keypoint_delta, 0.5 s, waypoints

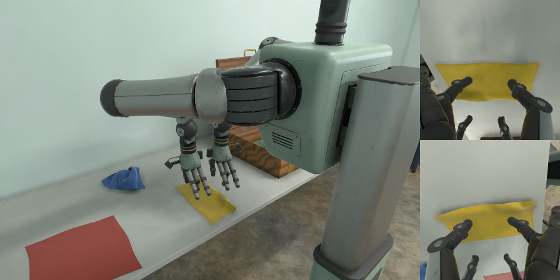R 44 600 981, -3 100 -5, 49 -3 -87, 65, tips 0 -42 145, 23 102 129, 0 40 146, -23 102 129. L -62 602 928, 6 100 0, -47 3 88, 65, tips 0 42 145, 23 -103 129, 0 -40 147, -23 -103 129. Base. Camera 684, 1 41 91, 100 -2 0

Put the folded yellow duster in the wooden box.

R488548505491499498512499501t500500500m500500500r500501500 L509547492490500500512499503t500500500i500500500m500500500r500500500 B500500500
